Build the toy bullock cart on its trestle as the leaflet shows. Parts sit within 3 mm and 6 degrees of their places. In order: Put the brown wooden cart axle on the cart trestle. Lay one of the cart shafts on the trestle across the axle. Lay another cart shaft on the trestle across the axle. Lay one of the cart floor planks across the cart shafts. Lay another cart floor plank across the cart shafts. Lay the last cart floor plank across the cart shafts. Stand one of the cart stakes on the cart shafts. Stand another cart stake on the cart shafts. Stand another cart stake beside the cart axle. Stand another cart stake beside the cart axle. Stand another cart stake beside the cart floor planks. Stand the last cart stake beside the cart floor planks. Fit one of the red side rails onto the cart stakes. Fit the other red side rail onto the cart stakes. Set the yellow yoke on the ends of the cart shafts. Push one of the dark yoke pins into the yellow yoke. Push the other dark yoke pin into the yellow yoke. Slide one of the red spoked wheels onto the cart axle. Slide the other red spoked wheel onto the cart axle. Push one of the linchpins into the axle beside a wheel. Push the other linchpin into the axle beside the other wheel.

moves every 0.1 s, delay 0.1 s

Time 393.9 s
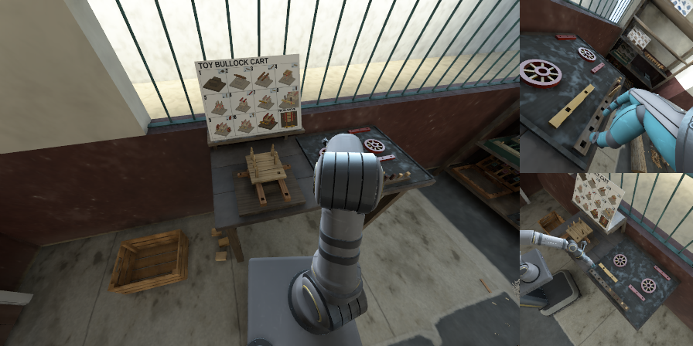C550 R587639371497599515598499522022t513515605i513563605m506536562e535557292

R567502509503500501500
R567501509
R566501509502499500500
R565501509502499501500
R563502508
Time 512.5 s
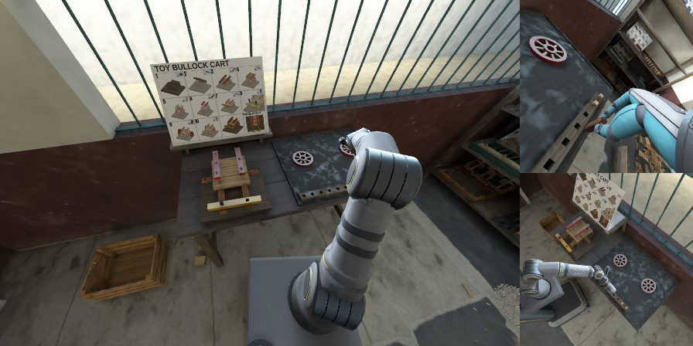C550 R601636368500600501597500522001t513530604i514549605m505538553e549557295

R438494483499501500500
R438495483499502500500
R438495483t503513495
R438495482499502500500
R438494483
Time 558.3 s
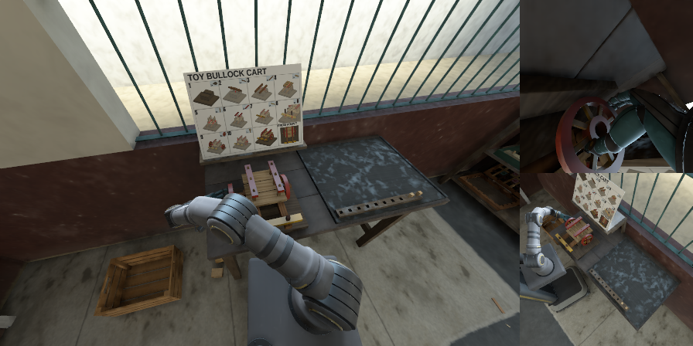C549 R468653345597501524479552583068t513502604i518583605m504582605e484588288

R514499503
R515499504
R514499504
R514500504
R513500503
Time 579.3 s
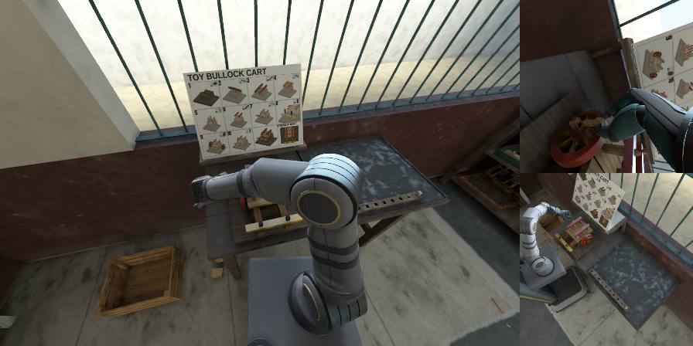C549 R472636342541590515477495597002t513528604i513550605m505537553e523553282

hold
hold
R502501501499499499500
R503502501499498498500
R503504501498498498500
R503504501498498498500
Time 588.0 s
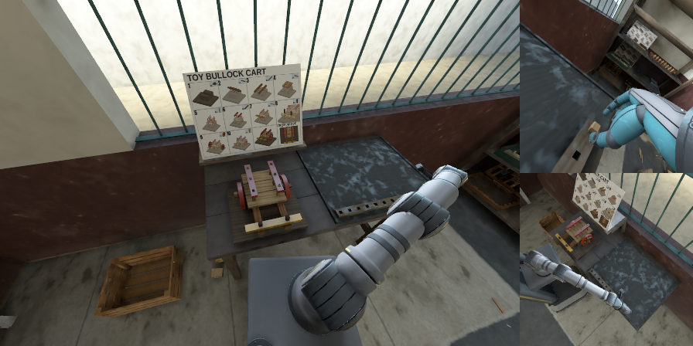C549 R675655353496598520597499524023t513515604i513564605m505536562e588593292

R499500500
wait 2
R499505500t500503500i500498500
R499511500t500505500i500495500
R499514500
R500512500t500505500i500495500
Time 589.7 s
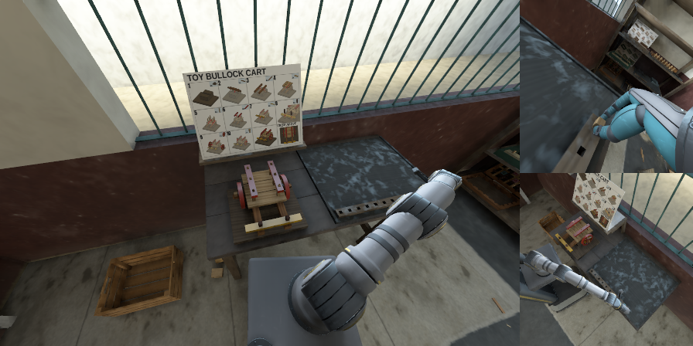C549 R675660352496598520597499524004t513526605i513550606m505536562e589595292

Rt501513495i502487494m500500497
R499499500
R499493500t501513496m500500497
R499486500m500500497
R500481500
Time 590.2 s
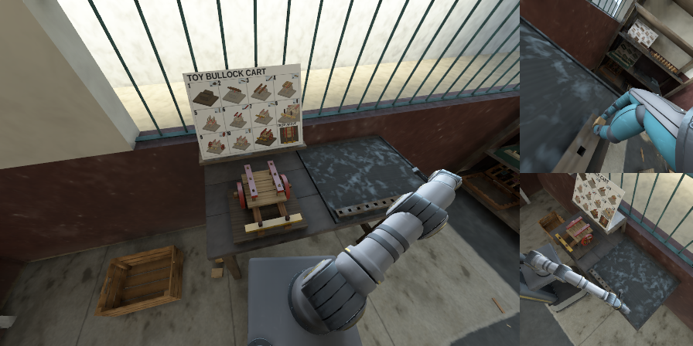C549 R675660352496598520597499524003t513527604i513549605m506536560e589594292

R500482500
R500487500i502488496m500500497
hold
hold
Rt502513496m500500498
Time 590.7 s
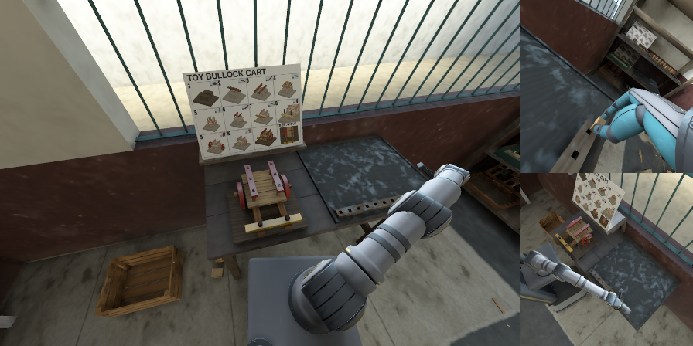C549 R675653352497598520597499524003t513527604i513549605m506537556e588591292

hold
R498498500
R489491500m500501499
R478483501e487468495
R463476502500499500500
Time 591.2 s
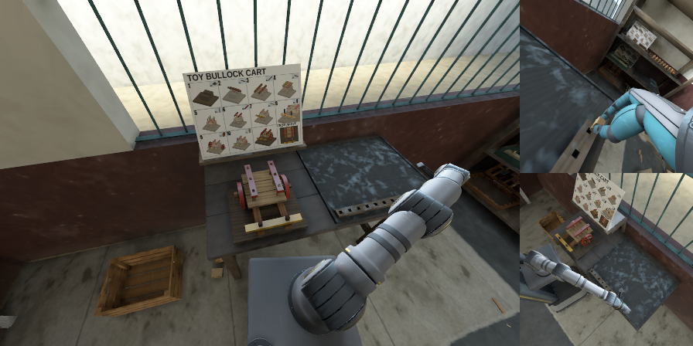C549 R674653352496598520597499524003t513528604i513549605m506537554e587590292

R452474502
R444473502500497501500
R442473502499494501500
R441473502499489501500
R442473502499485501500
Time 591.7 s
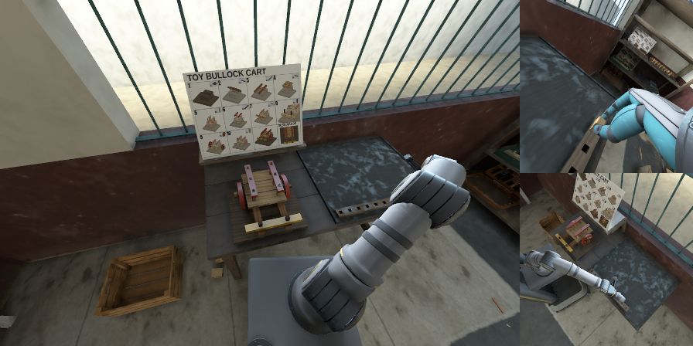C549 R654641353496598520596498527003t513528604i513549605m506538553e574568288

R441473502499482501500
R441474503499480501500
R441477503500479501500
R440479503500478501500
R441483503499477501500
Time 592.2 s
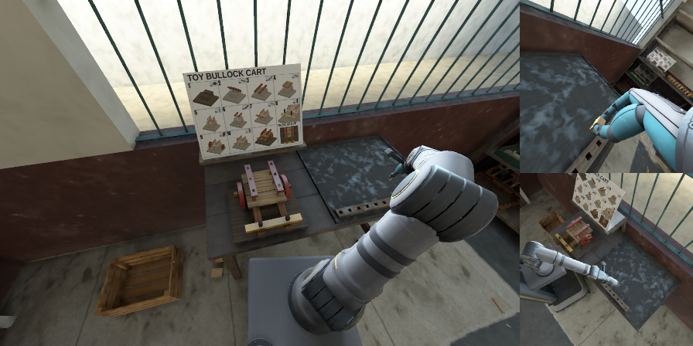C549 R627630354491598518586499552003t513528604i513549605m506538553e561555277

R441485503499477501500
R442489503499477501500
R442492504499477501500
R443496504499477501500
R443498504500477501500
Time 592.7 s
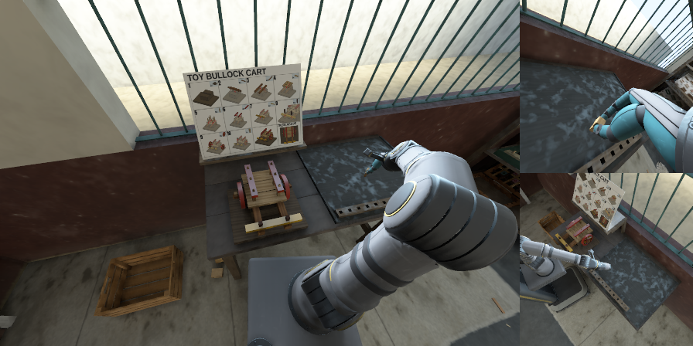C549 R603624355486598513566500575003t513528604i513549605m506538553e551549268

R443501503500477501500
R442503503500477501500
R441507503499477501500
R441509504499478501500
R440512504499478501500
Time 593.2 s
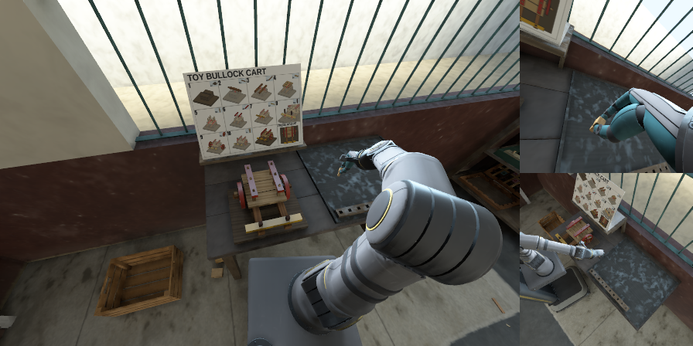C549 R575625356482598506532500595003t513528604i513549605m506538553e542547265

R439513504500478500500
R438514503500479500500
R439514503500480500500
R442513503499482501500
R447513502499484501500
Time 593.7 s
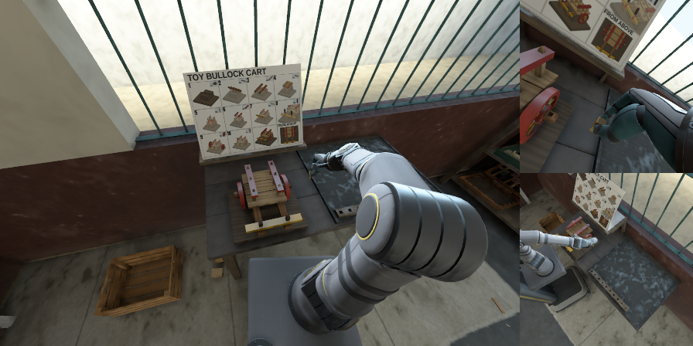C549 R547631357482598499499501600003t513528604i513549605m506538553e539547265

R458513502500488501500
R471513501500491500500
R485509501
R494505501
R499501501
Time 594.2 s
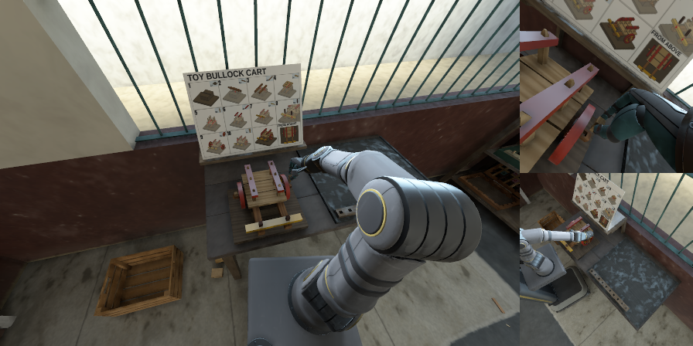C549 R530636357482598495481502598003t513528604i513549605m506538553e542548269

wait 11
R501500500
hold
hold
hold
R501502499
R501503497
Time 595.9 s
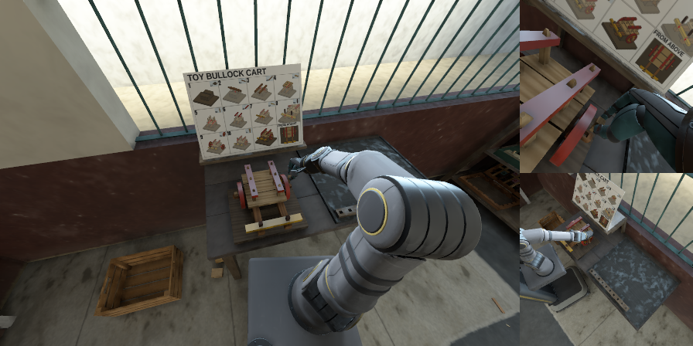C549 R529637357482598495481502598003t513528604i513549605m506538553e542548269

R501504495501499500500
R500503495
R500503497
R500503499
R501504500
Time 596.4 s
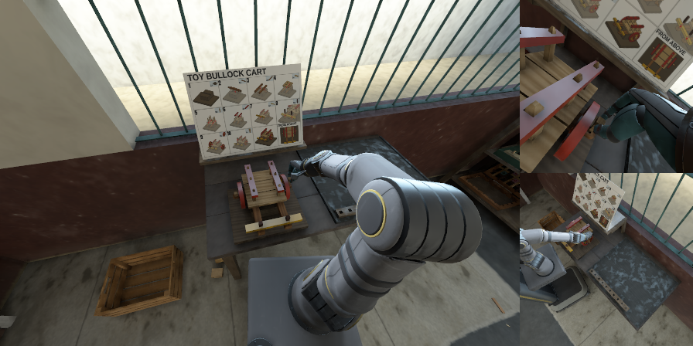C549 R529638356482598496480501598003t513528604i513549605m506538553e541548268

R501504500
R501504500
R500504501
R500504501e508501503
R500504501e508501503
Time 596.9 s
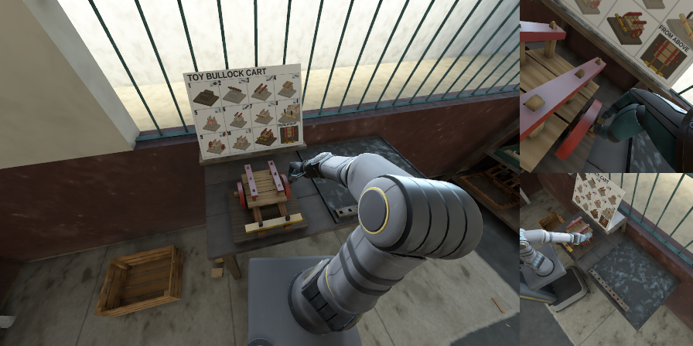C549 R529640356482598496480501598003t513528604i513549605m506538553e542548269

R501503500e506501501
Re502501501
hold
hold
R500504501
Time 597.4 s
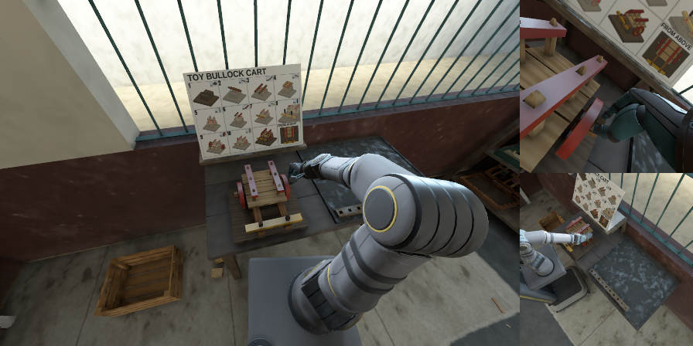C549 R529641356482598496480501598003t513528604i513549605m506538553e545548270

R500507501
R500510500
R501510500
R501509500
R501507501
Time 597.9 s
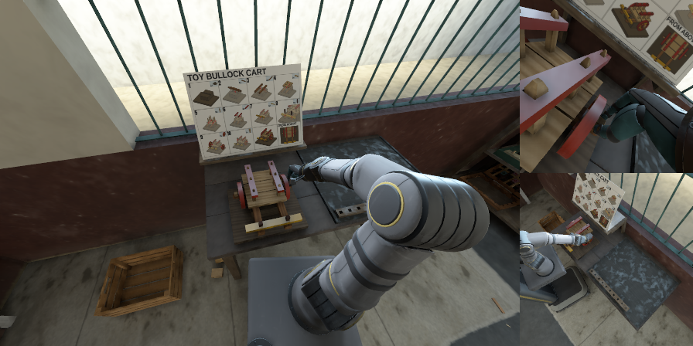C549 R529644356482598496480501598003t513528604i513549605m506538553e547549272

hold
hold
hold
Rt500509497i501490496
Rt500503499i500497499
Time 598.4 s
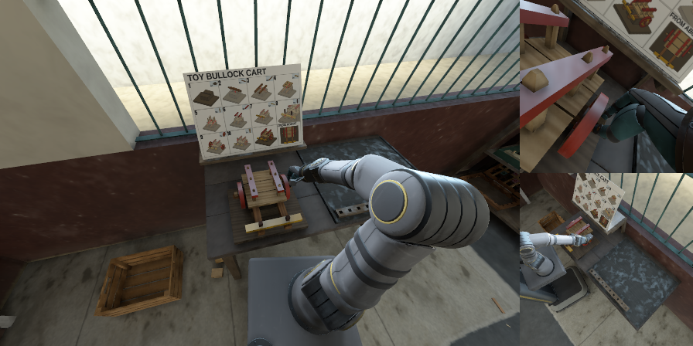C549 R529646356482598496480501598003t514528604i513549605m506538553e549550273

Rt500499500i500501500
Rt500499500
Rt500498500i500502500
R500499500t500498500i500502500
R500490500t500494500i500507500m500500501
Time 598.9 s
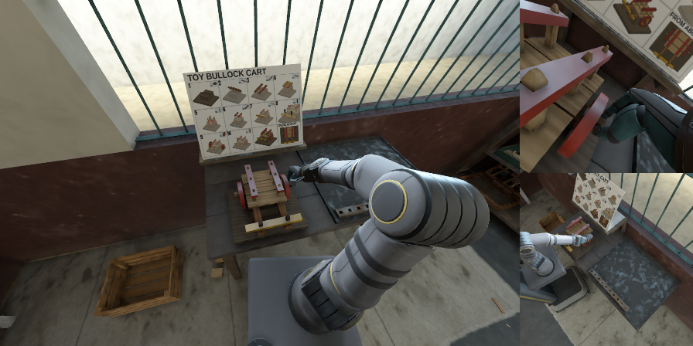C549 R530646356482598496480501598006t513526604i513551605m506538553e549550273

R500478500t500489500i500512500m500499504
R500465500t500485500i500516500m500499503
R500457500t500482500i500518500m500499506
R500453500i500514500m500500505
R500453500m500500505
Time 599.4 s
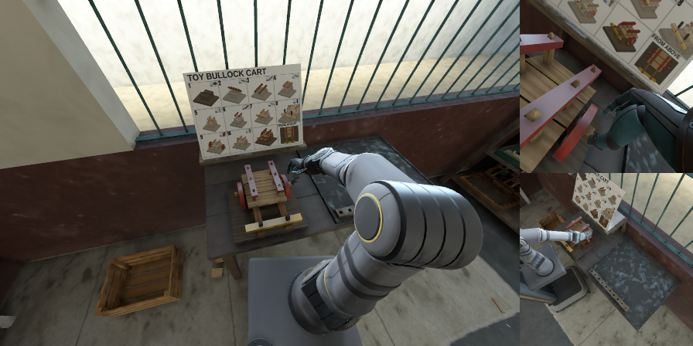C549 R529633356482598496481501598032t513508605i513570606m506536558e540548267

R500458500
R501465501
R501479501
R501490501m499500501
hold
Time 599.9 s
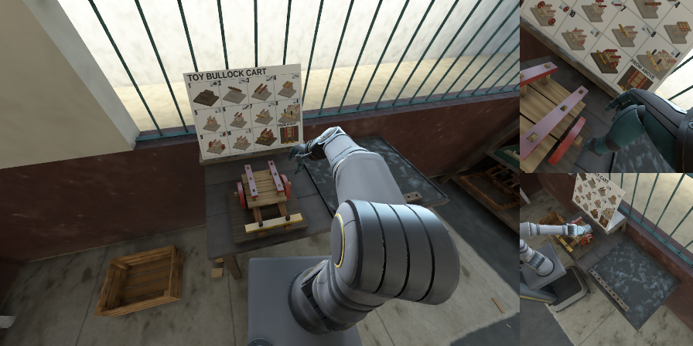C549 R529618356482598496480501598041t513503604i513575605m506536562e530547260

hold
Rt499500500
hold
hold
hold
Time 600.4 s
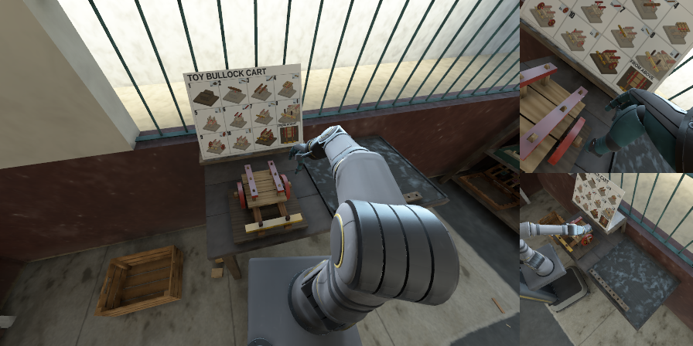C549 R529618356482598496480501598041t513503604i513575605m505536562e530547260

hold
hold
hold
hold
hold
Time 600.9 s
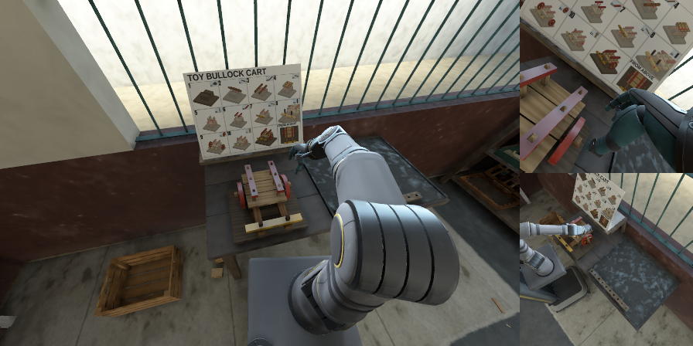C549 R529618356482598496480501598041t512503604i513575605m505536562e530547260

done
